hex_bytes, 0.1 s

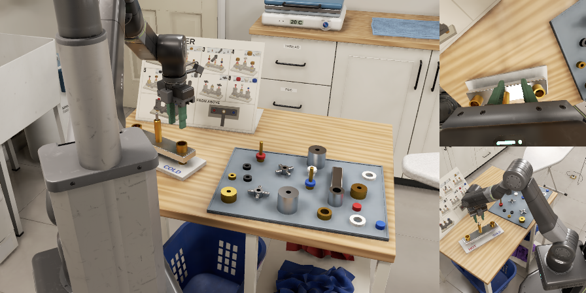R -128 628 1210, 0 100 0, 73 0 -68, 36. Base. Camera 737, 0 51 86, 100 0 0

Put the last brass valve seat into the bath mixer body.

85190C81880E807888AD2800800800
